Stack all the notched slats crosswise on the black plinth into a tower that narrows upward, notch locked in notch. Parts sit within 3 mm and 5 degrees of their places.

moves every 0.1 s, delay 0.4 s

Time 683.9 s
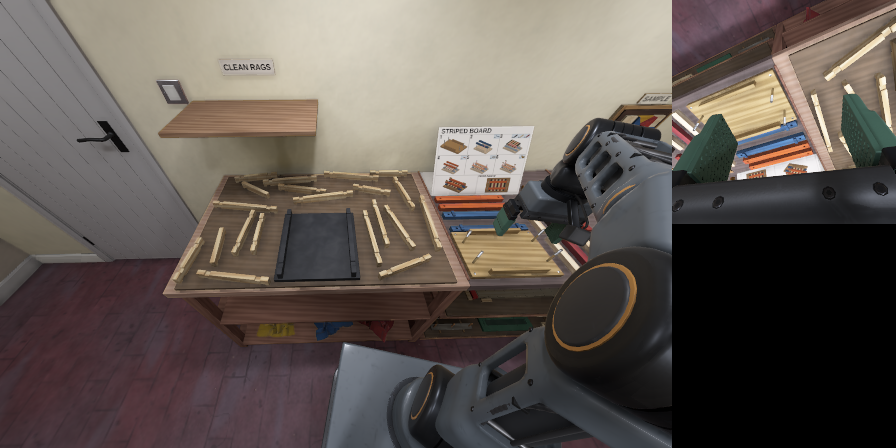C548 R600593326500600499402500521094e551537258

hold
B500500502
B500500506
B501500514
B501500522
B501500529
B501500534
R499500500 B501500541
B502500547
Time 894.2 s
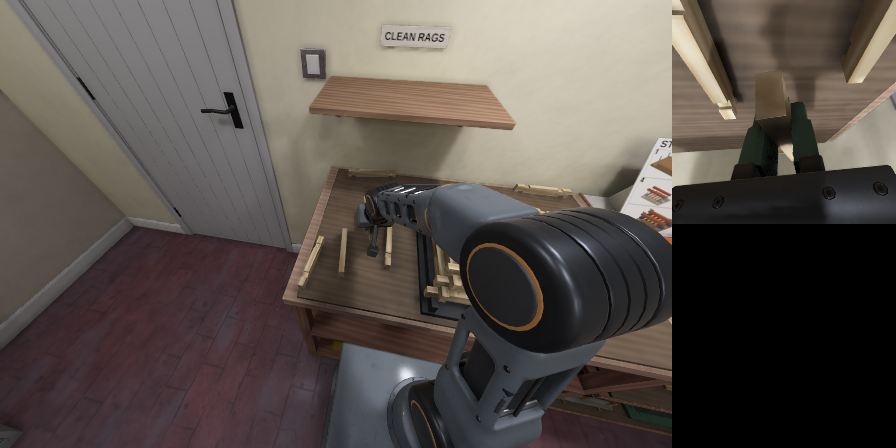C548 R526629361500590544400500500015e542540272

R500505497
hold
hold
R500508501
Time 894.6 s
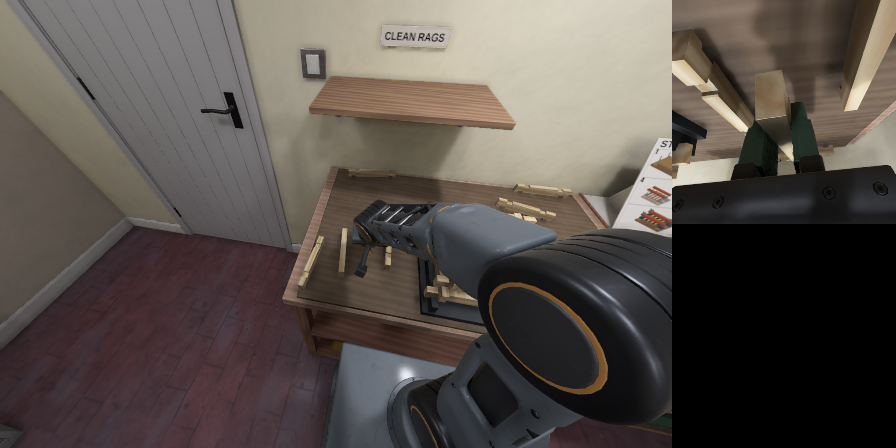C548 R524633350507590544401500515015e542538264

R500517501
R500521501
R501518500
R501515499
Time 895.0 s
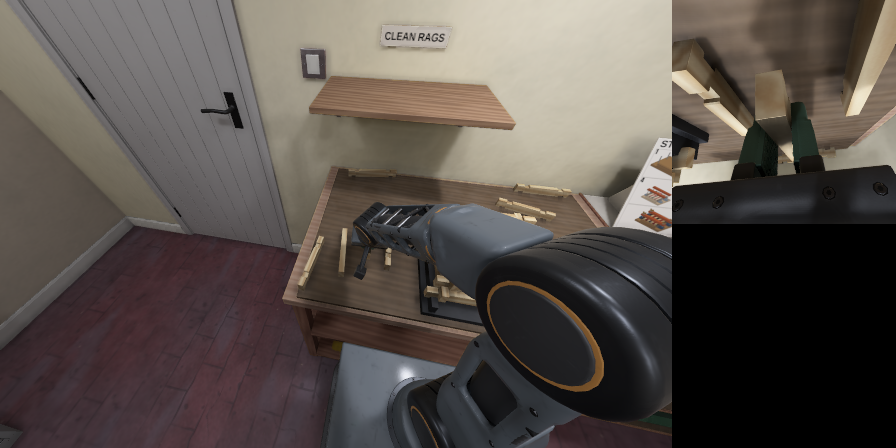C548 R524633350507590543401500515015e542538264

R500512499
hold
hold
hold
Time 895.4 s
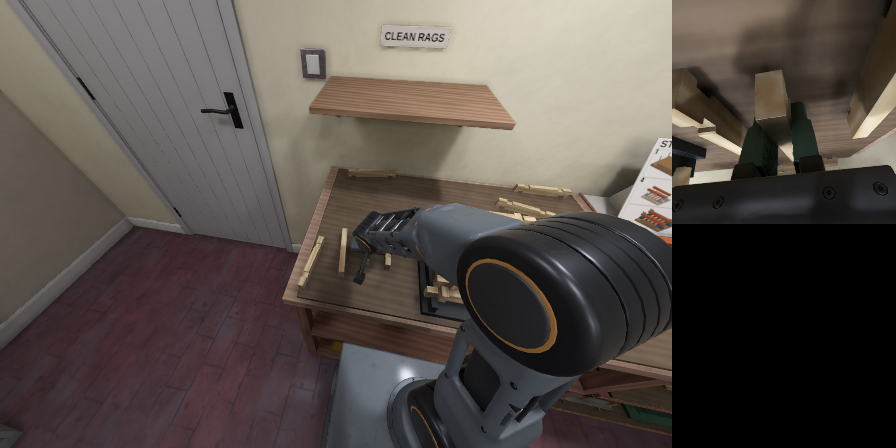C548 R524641350507590543401500515015e540539269

R500500501500500500512
hold
hold
hold
hold
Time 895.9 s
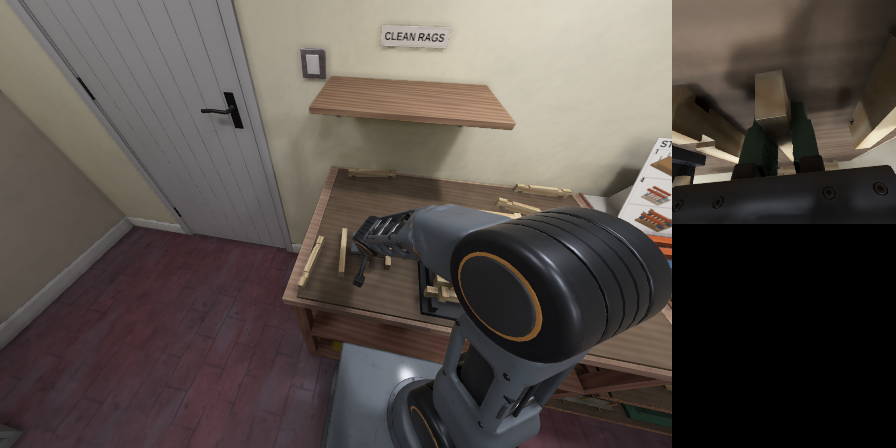C548 R524644350507590543401500515016e540540271

hold
R500498500
R500487500501503501500
R500473502503506503500
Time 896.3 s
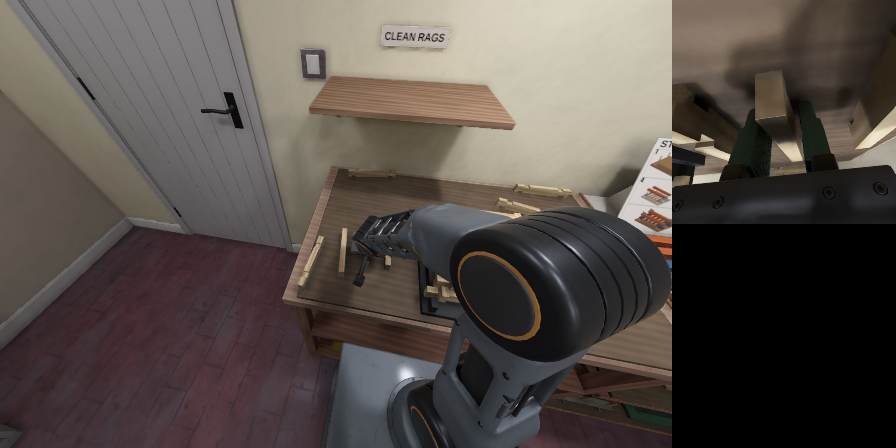C548 R524644350507590543401500515028e540540271

R502465512506509506500
R503466524508512508500
R505477536509513508500
R506488545509514509500
R507495550509514510500
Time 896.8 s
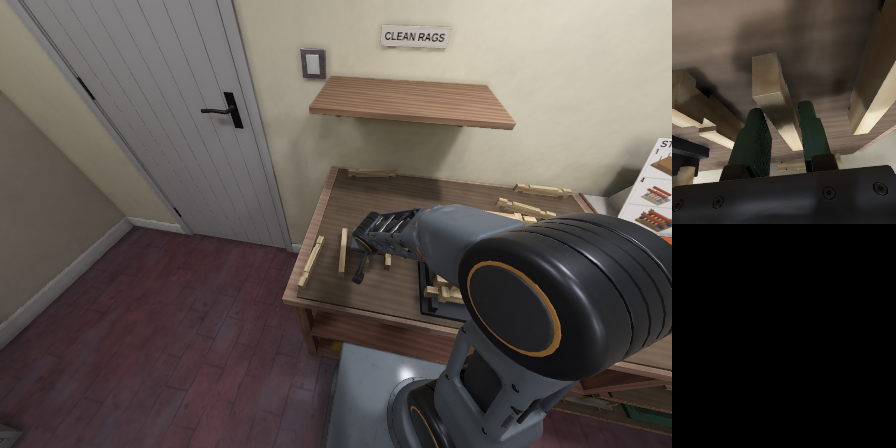C548 R524638350507589545402498519028e541539268

R507496550510514510500
R508496550510513510500
R507496550510512511500
R507496550510512511500
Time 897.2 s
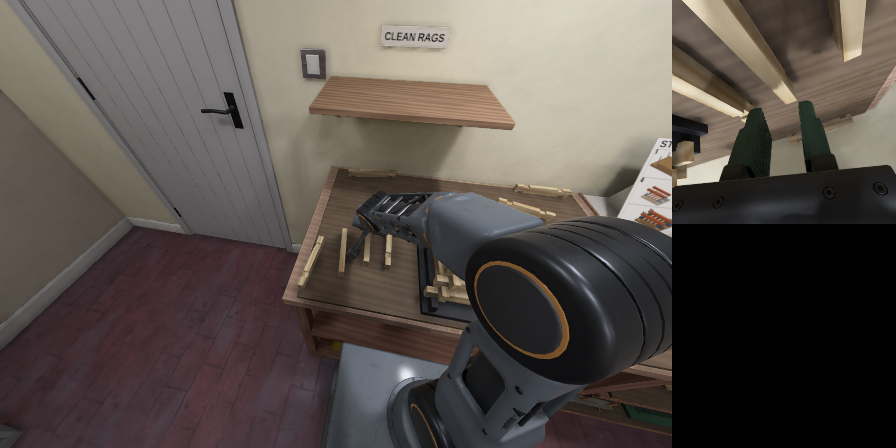C548 R526628364506584554408483536028e541539270

R507496549510512512500
R507495549509512512500
R507495550509512512500
R508495549510511513500
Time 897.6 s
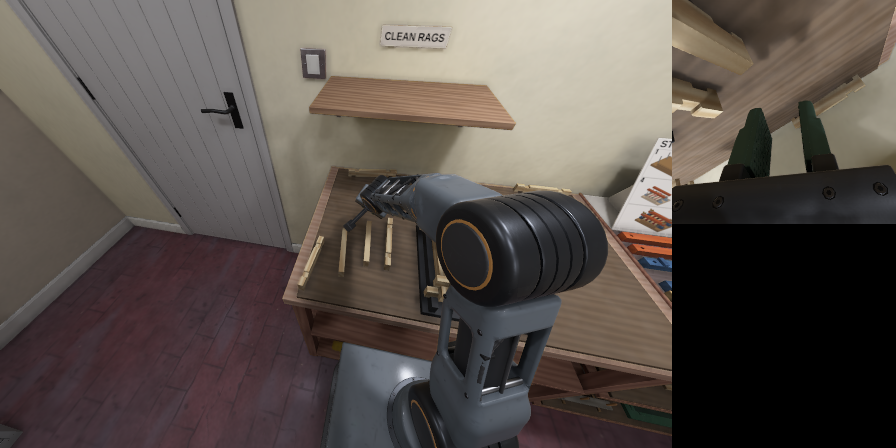C548 R529626385505577564420465549028e540544283

R508495549510510513500
R508494549510510513500
R507494550509510514500
R507494550509509514500
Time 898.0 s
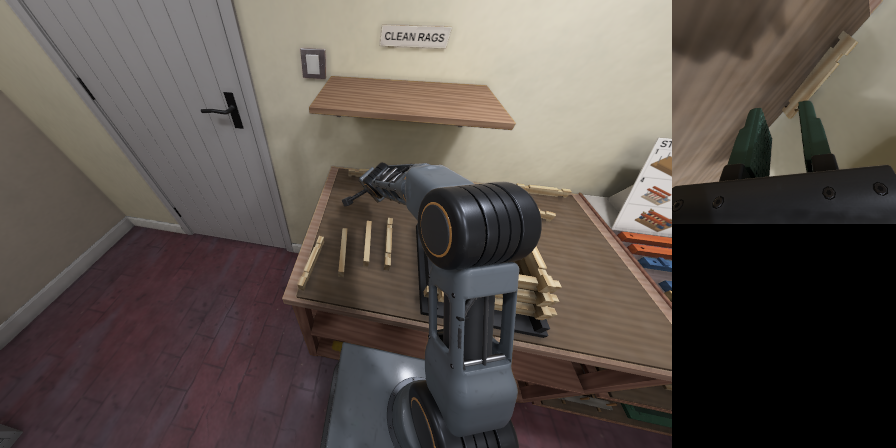C548 R531624406505569572437446556028e540551296

R508493550510509515500
R508494549510509515500
R508495549510508515500
R506504544509507514500
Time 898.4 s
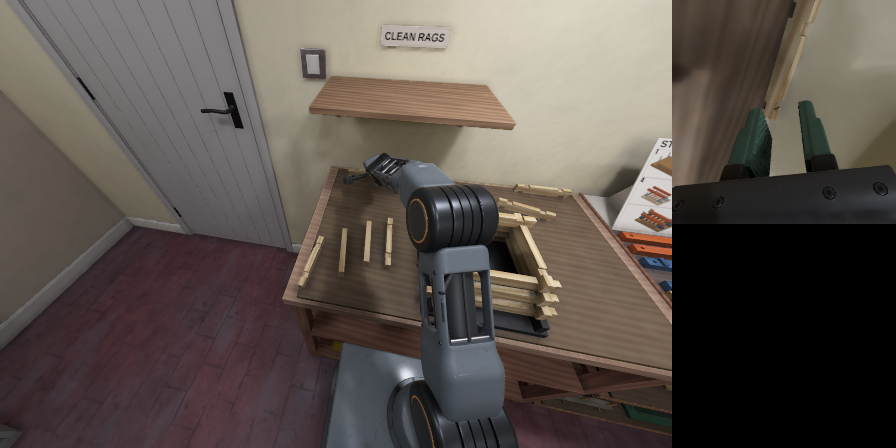C548 R534622426504560580458428555028e541561308

R506514537508507514500
R503522522507505511500
R501524510506503509500
R500515503
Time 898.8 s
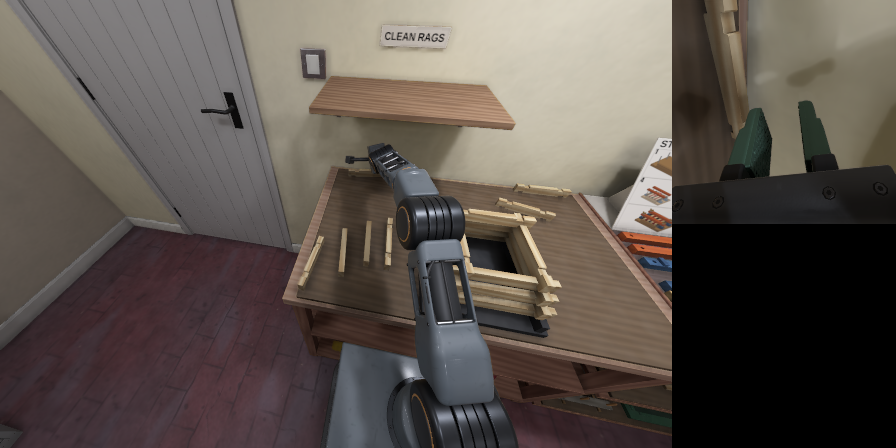C548 R537619447503549587482415549028e542579321

R500507501
hold
hold
R500500500500501500472
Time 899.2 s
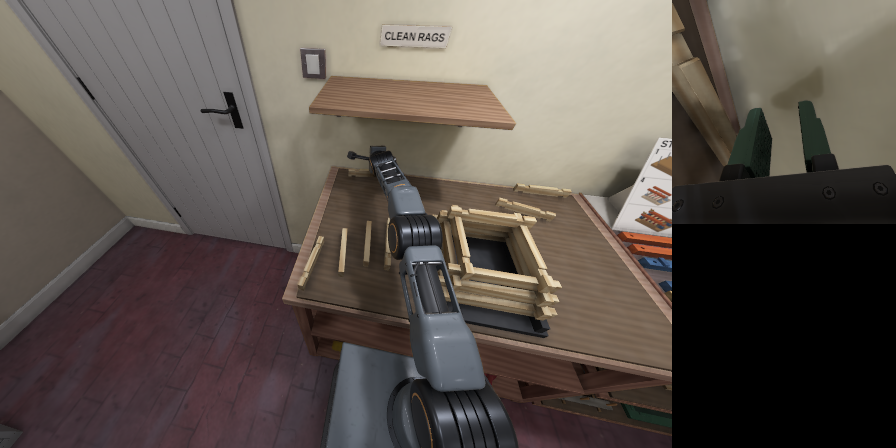C548 R539627457502541591500409541028e543598327

R500500500
R500500500500500500500
R500500500
hold
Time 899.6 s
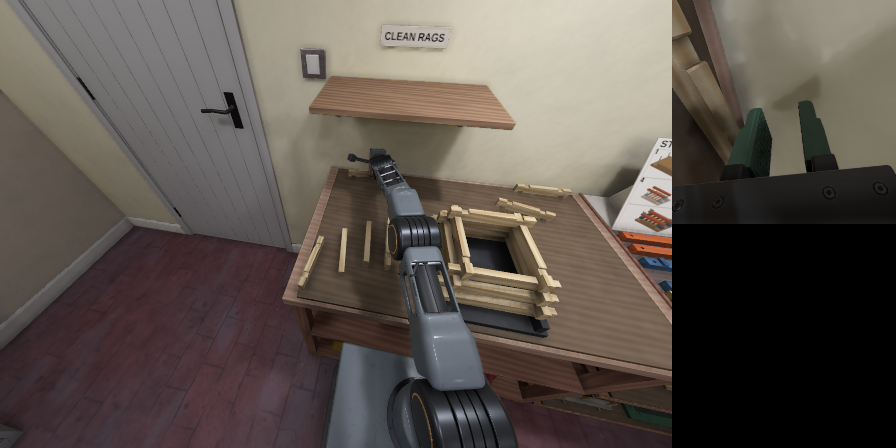C548 R539629457502540592501408540028e543598328

hold
R500501500
R500507500
R500513500499501500500
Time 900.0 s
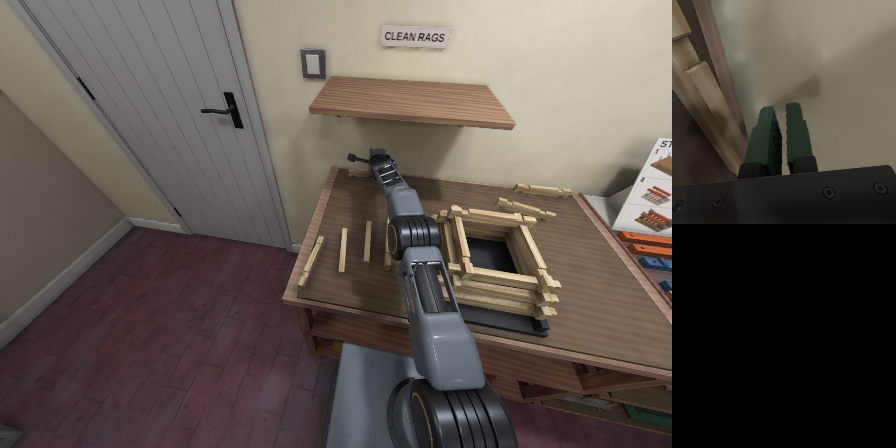C548 R539629457502540592501408540004e543599328

R500516500498501500500
R499514500498501500500
R500512500
R500510500499500500500
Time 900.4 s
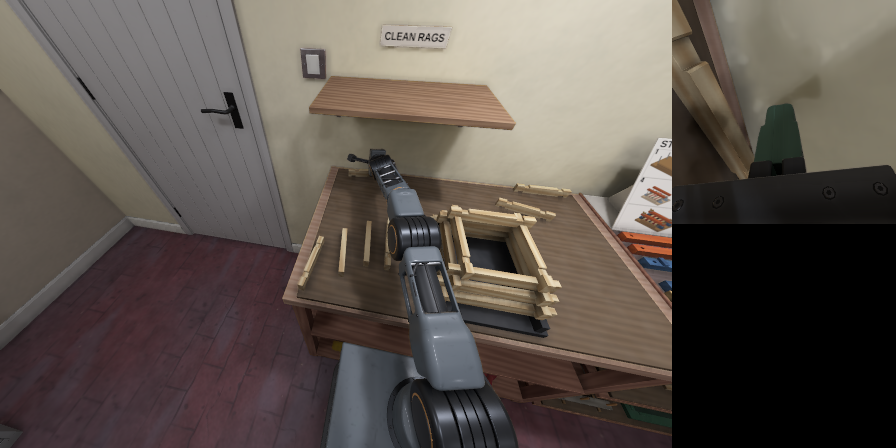C548 R539629457502540592501408540000e543599328

R500507500
R500507499
R500505496499500501500
R500502492497500501500
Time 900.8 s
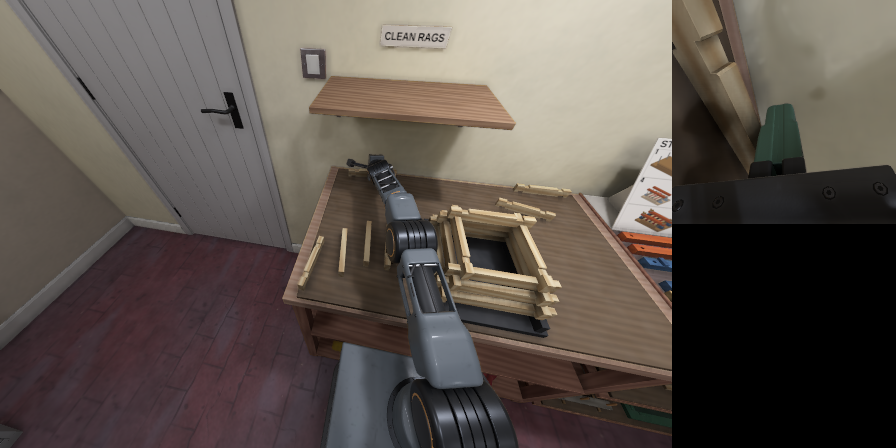C548 R539636457503543590502409542000e542603328

R500502489495500500500
R500502486493500500500
R499502482492500500500
R499502480492500500500
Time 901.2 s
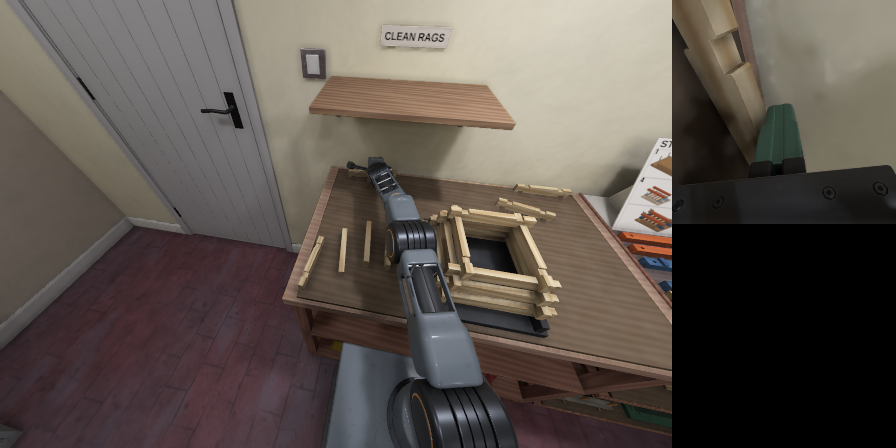C548 R539638457503543590502410543000e542602328

R499502480492500500500
R500502481491500501500
R499502480491500501500
R499502480492500501500
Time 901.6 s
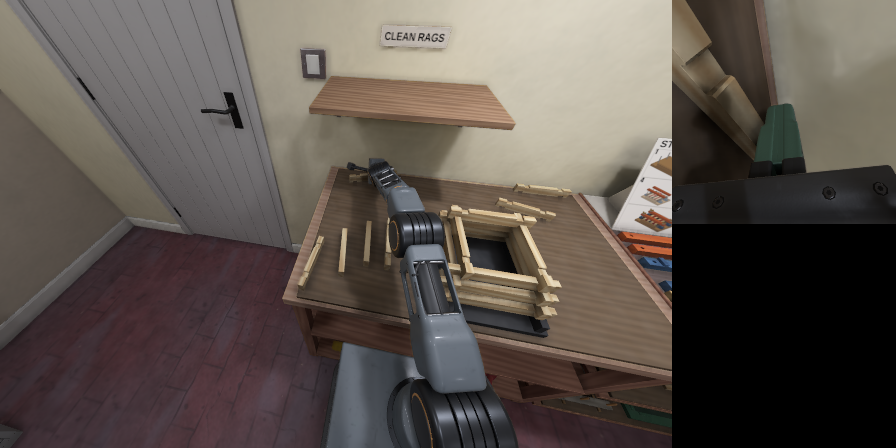C548 R539638451503551586502414551000e542592326

R499502480491500500500
R500502481491500500500
R499502480491500500500
R499502480492500501500
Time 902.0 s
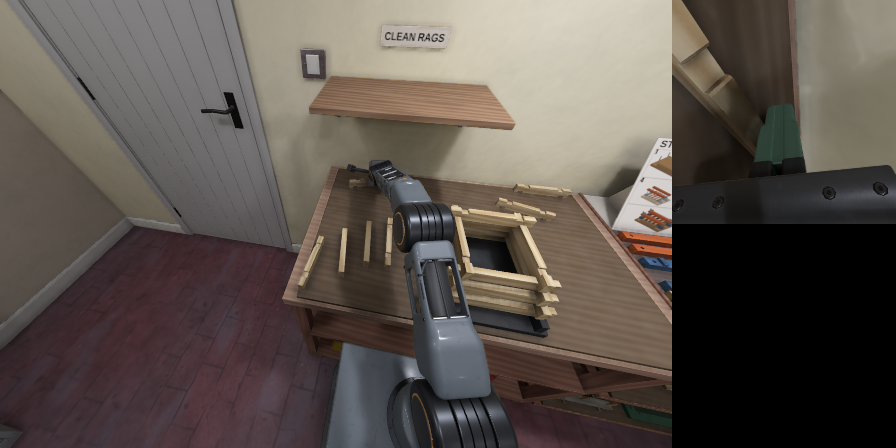C548 R538638443502561580503420561000e542583323

R499501480492500501500
R500501480492500500500
R500501480491500500500
R499501481492500500500
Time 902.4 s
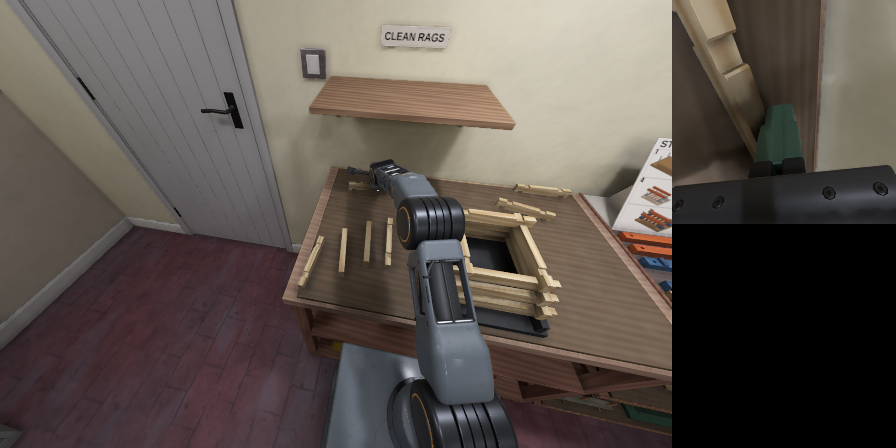C548 R538639434502570571503429570000e542576319

R499501484493500500500
R500500487494500500500
R500495492
R500489497
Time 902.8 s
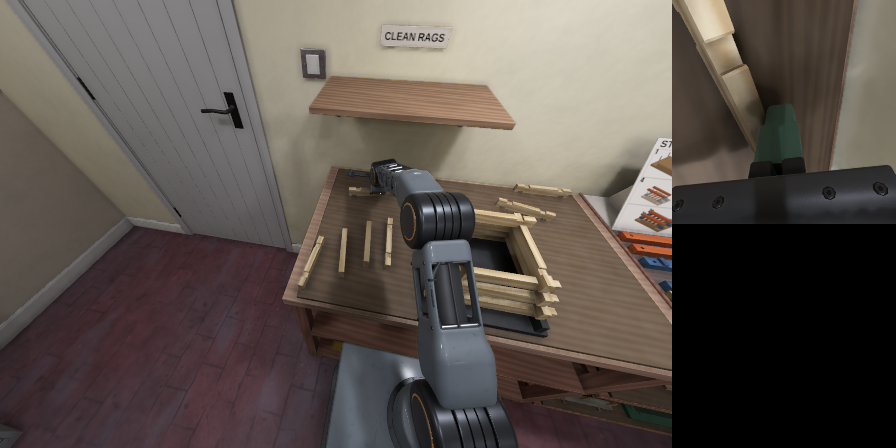C548 R538639425502578563503437578000e542570315

R500481500
R500477501
R500482500
hold
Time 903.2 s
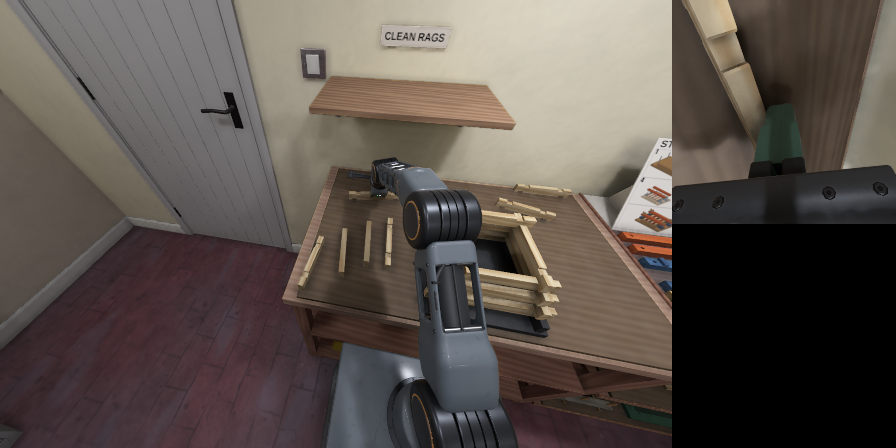C548 R538639420502583556503444583000e542567313

hold
hold
R501500499494500501527
R500500497488500501500
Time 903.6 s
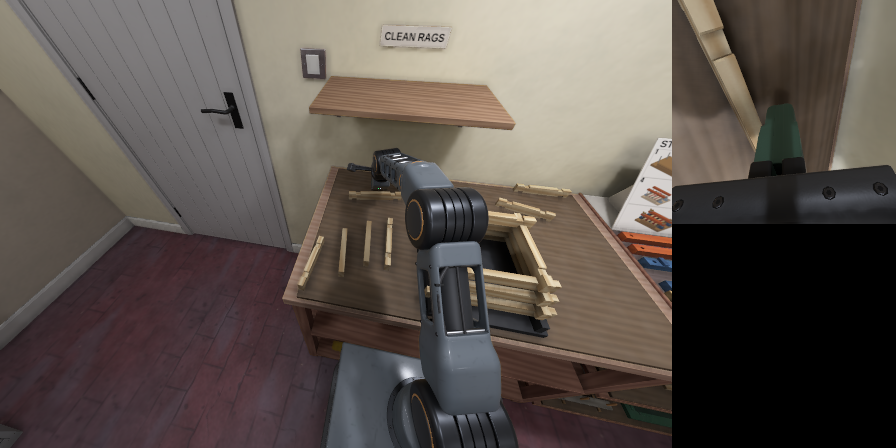C548 R538631420502583556503444583000e542565311

R500502496485500501500
R499502495484500500500
R500503495484500500500
R500503494485500500500
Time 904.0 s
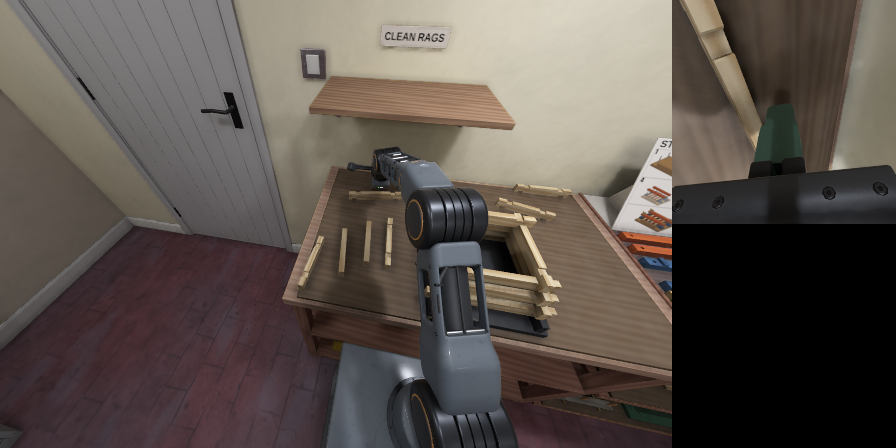C548 R538631419502584554504446584000e542566312

R500504492487500501500
R499505491489500501500
R499504494
R499501498498500500500
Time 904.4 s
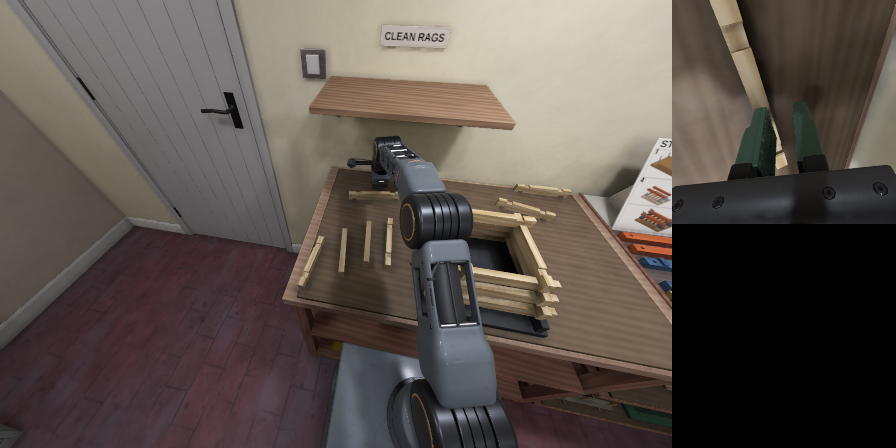C548 R538632418501594534504466594024e542573317

hold
R500500500
R501502500
R501509499
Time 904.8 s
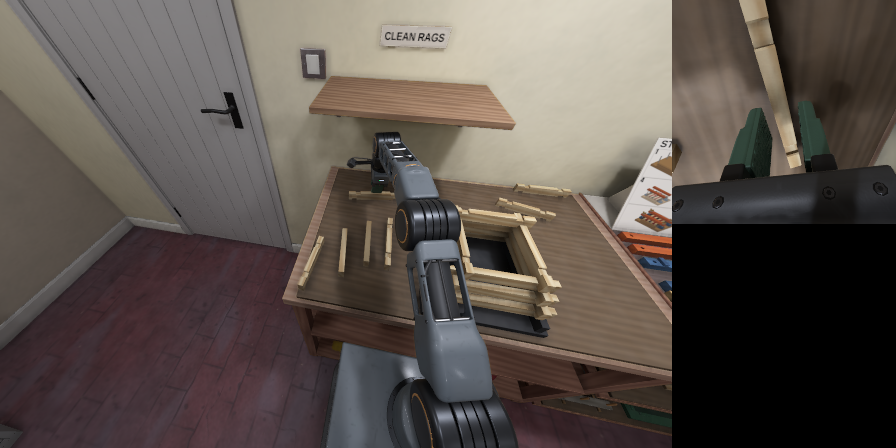C548 R537634415501598519504481598027e542580321

R502516499500499499500
R501519501
R501518502
R501516502
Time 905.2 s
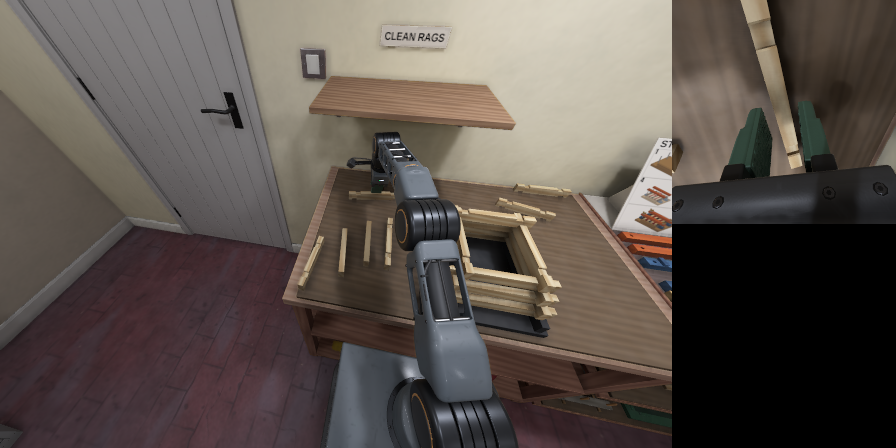C548 R537634415501598519504481598027e542580321

R501512502
R500507501
hold
hold
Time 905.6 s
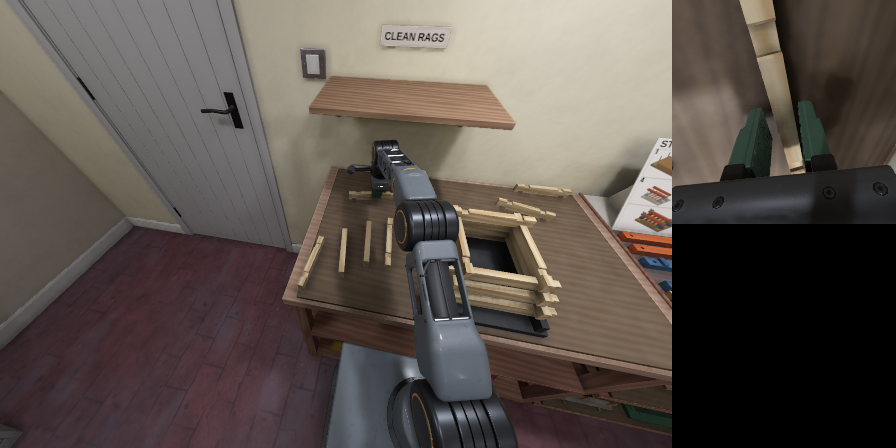C548 R538641415501598519503481598027e542581322

hold
R500500500500500500473
hold
hold
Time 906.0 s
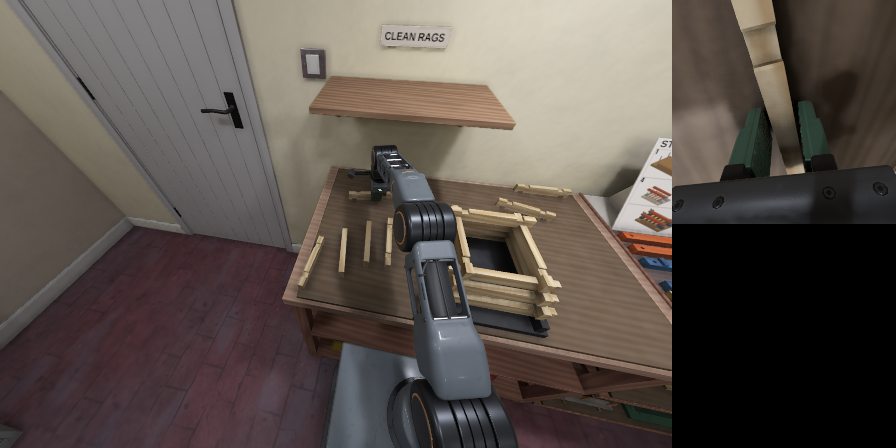C548 R538644415501598519503481598027e542583322

hold
hold
hold
R500497500
R501485501505501501500
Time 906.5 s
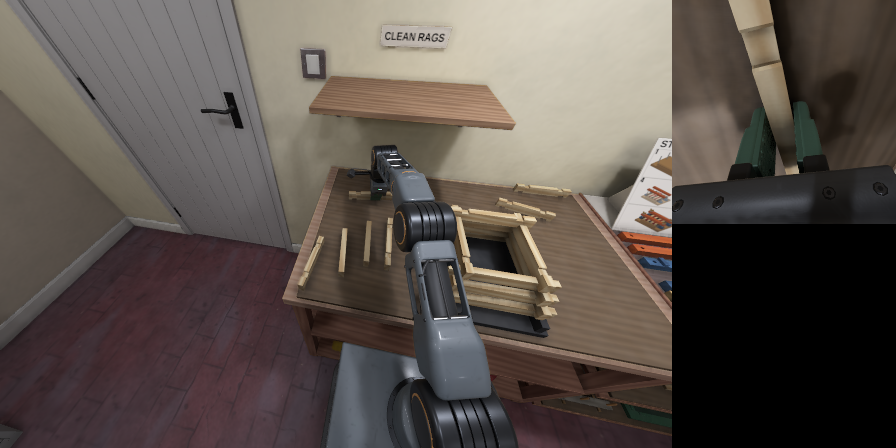C548 R538644415501598519503481598016e542583322

R504471501511501502500
R514462497516501502500
R524462492518502503500
R535466485518502503500
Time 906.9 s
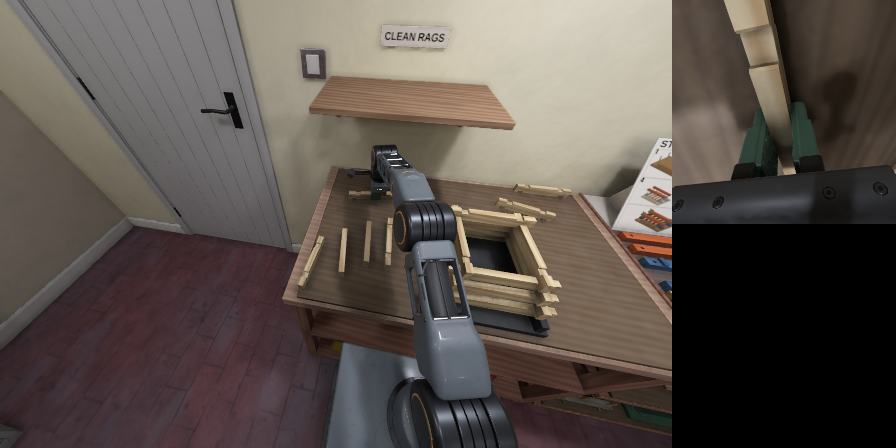C548 R538643415501598519503481598015e542583322

R542471480517502503500
R545475477514502503500
R545475475511502503500
R544475473507502502500
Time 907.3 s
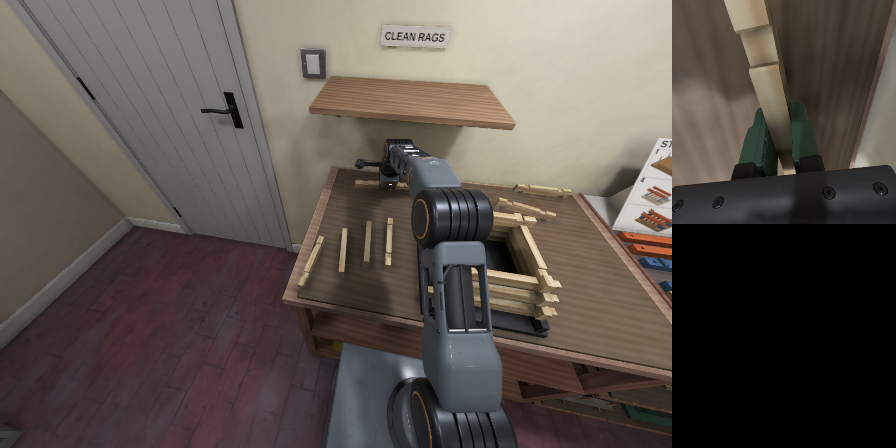C548 R545629413498591541507459591015e545566313

R543475471503502502500
R539476468498502502500
R536475463494502501500
R530475457489502501500
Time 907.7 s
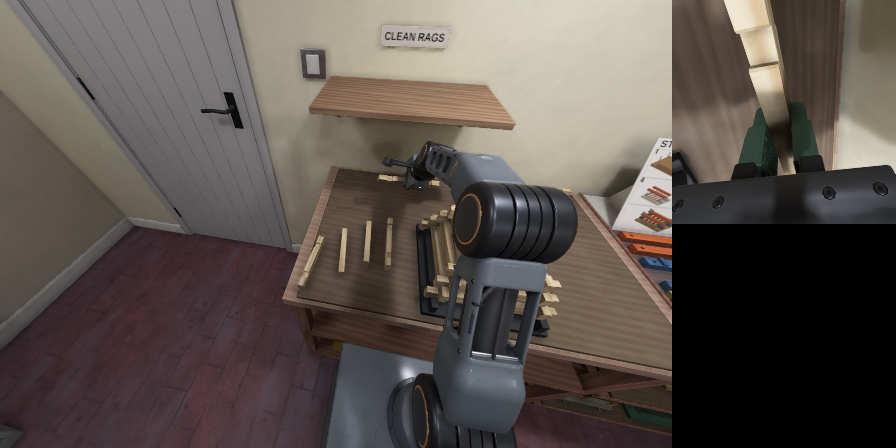C548 R563618403496581558511442581015e553552297

R525476453485503500500
R518478452482503500500
R513479452480502499500
R510481455479502499500
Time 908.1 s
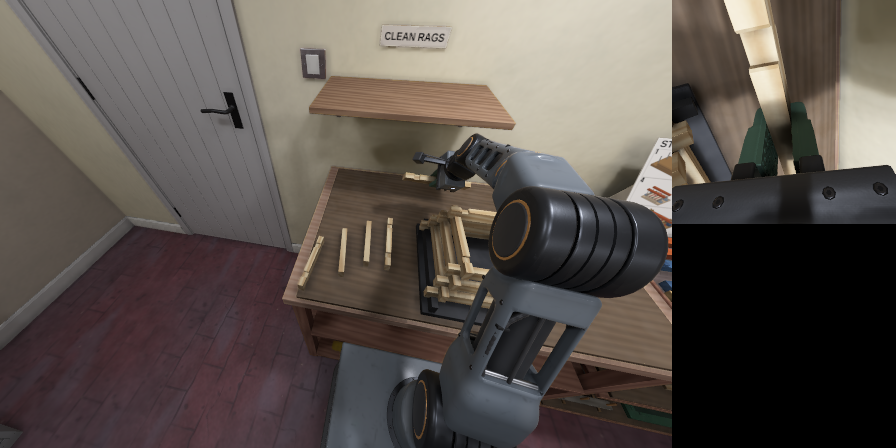C548 R579607389496583556515445582015e557545285

R508483457479502499500
R507484459479502499500
R506483459479502498500
R507481456483502498500
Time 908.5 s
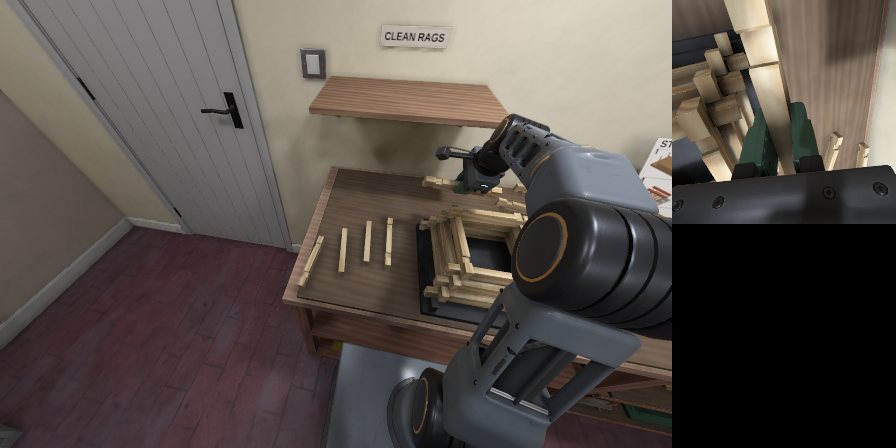C548 R586598369497594534517467593015e556541275

R507479452488501499500
R507478448
R507480446
R506491446
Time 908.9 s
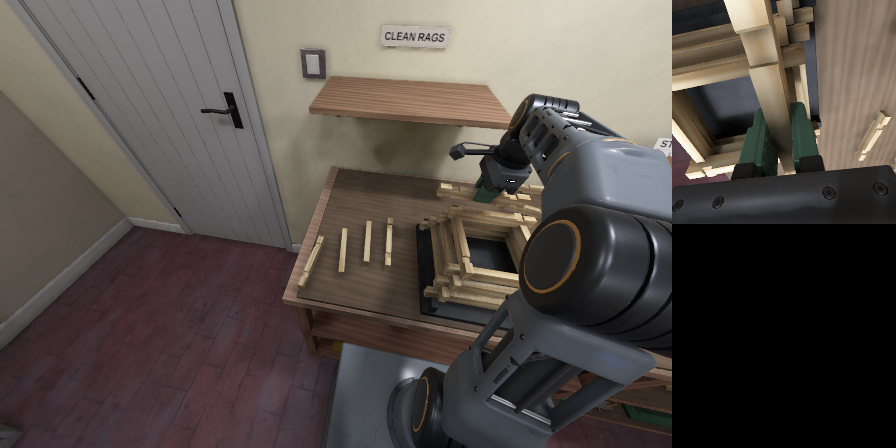C548 R589591352500600507520494598015e555540272

R506506449
R505525461
R504538475
R502540488
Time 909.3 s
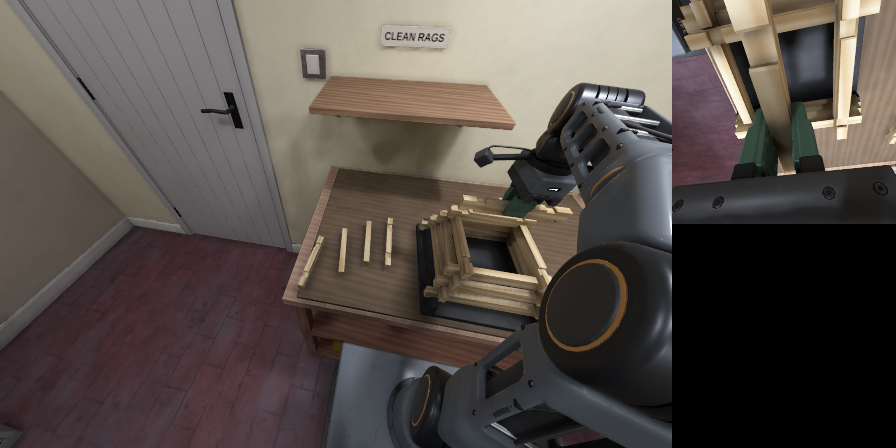C548 R592583330500600500520500598015e551537260

R501532495
R500517498
hold
R500500500
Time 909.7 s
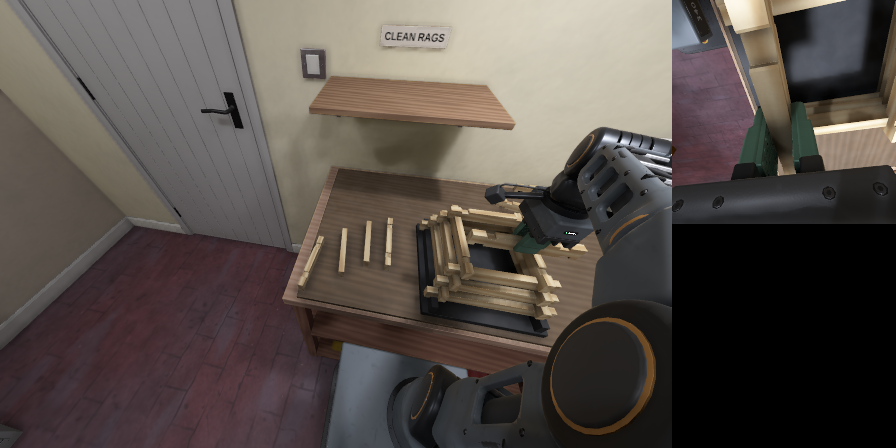C548 R593595316500600499520501598015e545537249

hold
R500501500
R500506500
R500513500500501500500
R500515500
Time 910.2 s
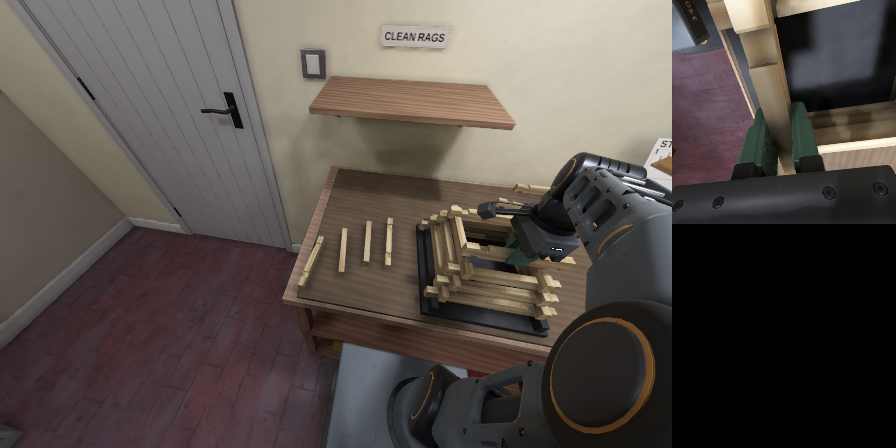C548 R593601315500600499520501598015e545537249

R500514500
R500511500
R500509500
hold
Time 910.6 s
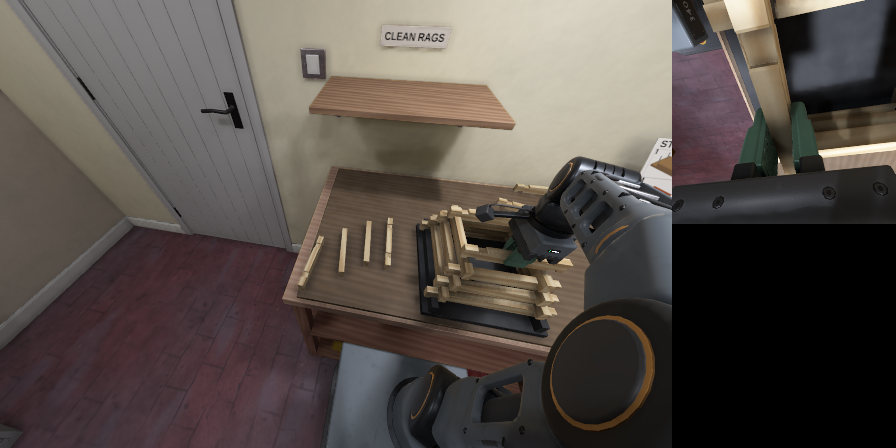C548 R593604315500600499521501598015e545537249

hold
hold
R500501500500500500526
hold
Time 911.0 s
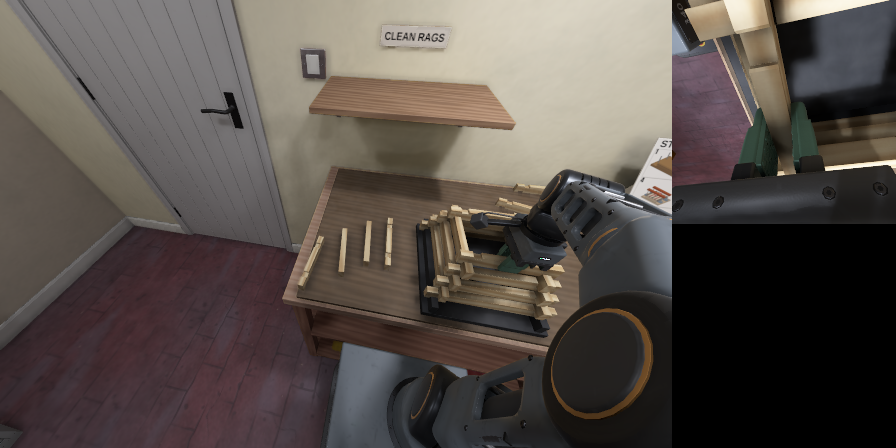C548 R593609315500600499521501598015e546537250

hold
hold
hold
hold
hold
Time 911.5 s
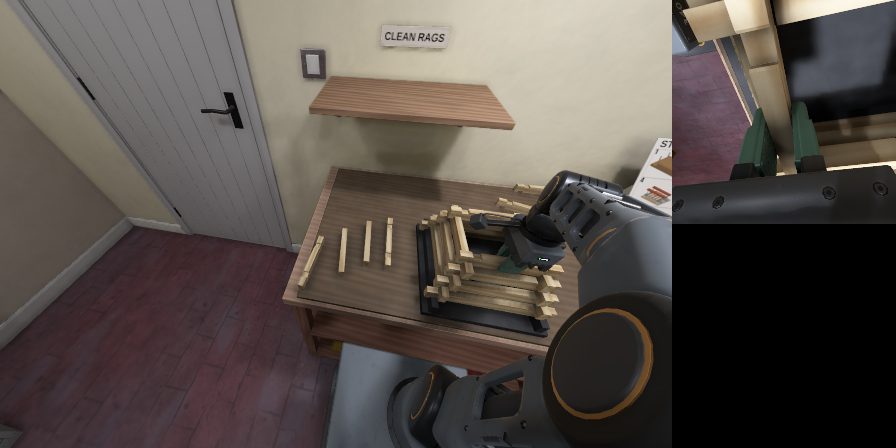C548 R593609315500600499521501598021e546537250

hold
R500494500
R500484500
R500475500
R500471500
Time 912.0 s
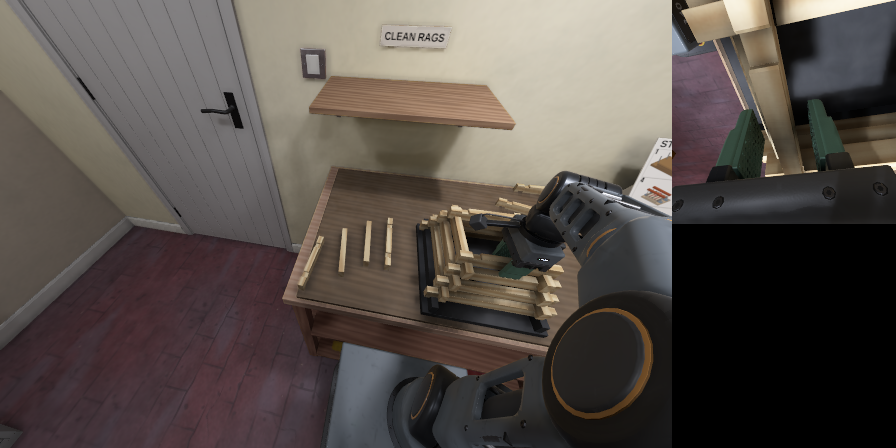C548 R593609315500600499521501598041e546537250

R500471501
R500475500
R500483500
R500492500
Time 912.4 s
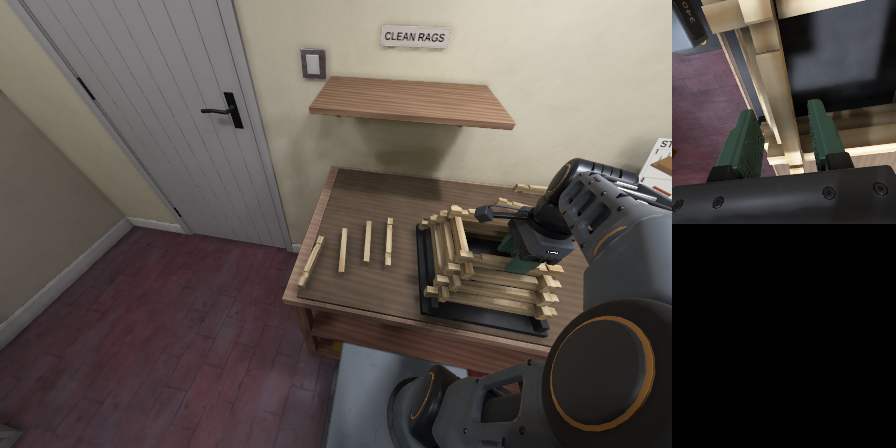C548 R593602315500600499521501598041e545537249

hold
hold
hold
B500500501
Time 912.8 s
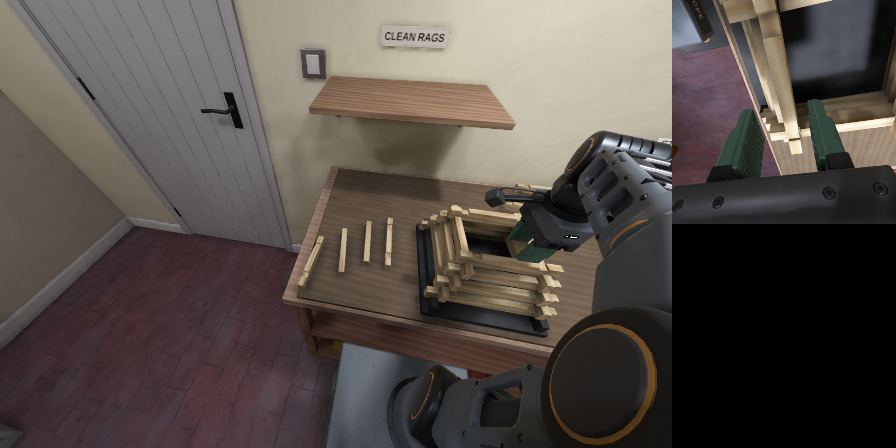C548 R593593315500600499521501598041e544537248

B498500505
B496500511
B493500519
B491500525
B489500530
B487500535
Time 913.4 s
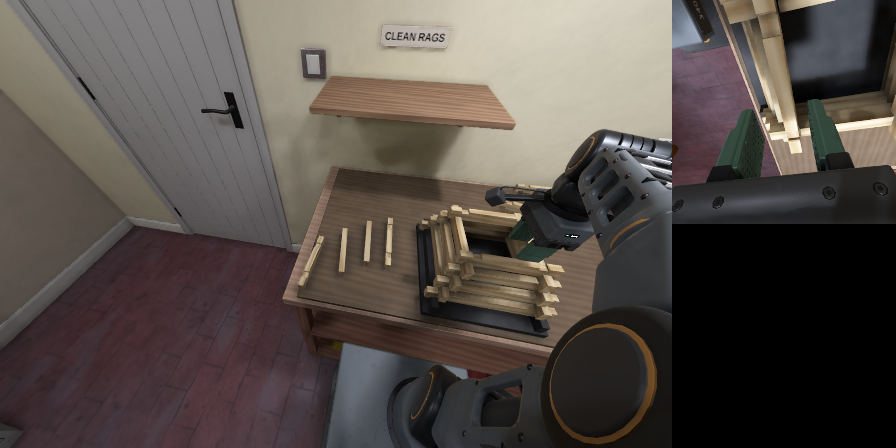C548 R593593315500600499521501598041e544537248

R499500500 B485499541
B483499547
B481499552
B480499556
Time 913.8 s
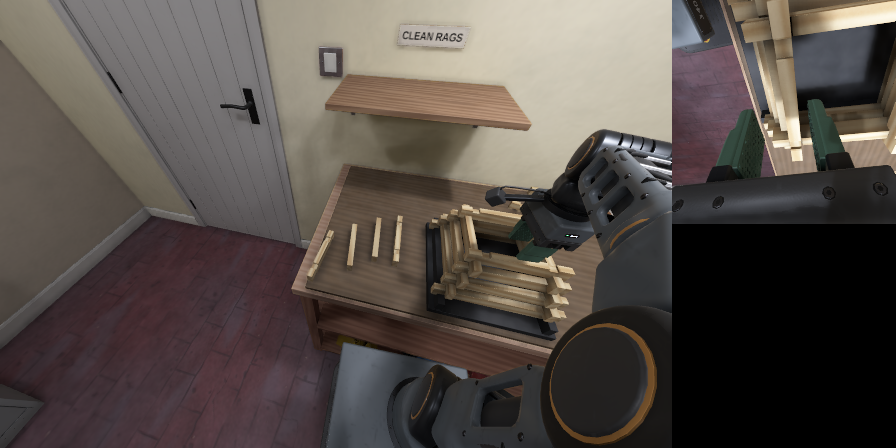C548 R593593315500600499521501598041e544537248

B478499561
B476498566
R500500500 B474498569
B473498573
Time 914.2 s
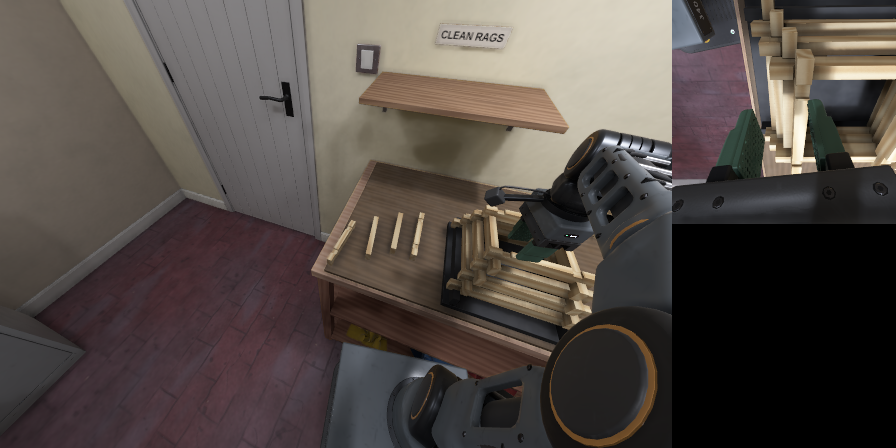C548 R593593315500600499521501598041e544537248

B472498574
B471498579
B470498581
B469497584
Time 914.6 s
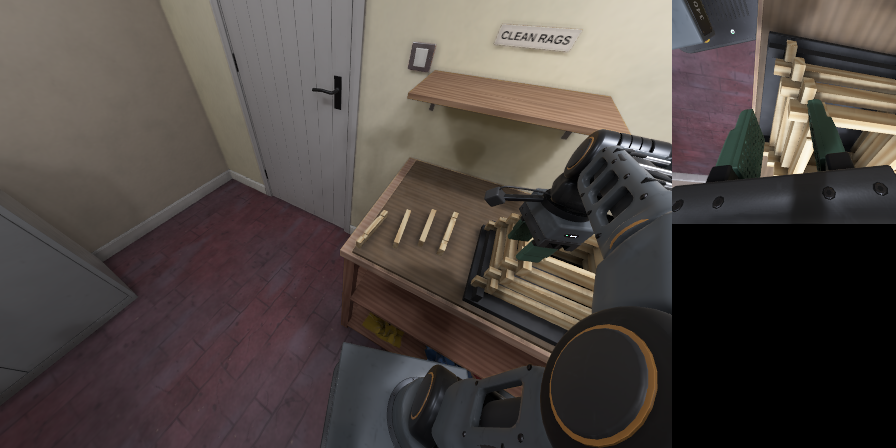C548 R593593315500600499521501598041e544537248

B468497587
B468497587
R500500501 B467497587
B467497588
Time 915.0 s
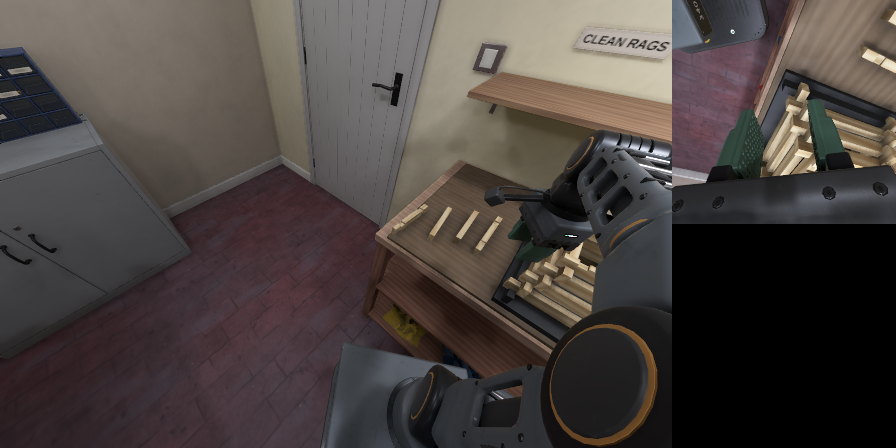C548 R593593315500600499521501598041e544537248

B468497587
B468497588
B468497588
B468497586
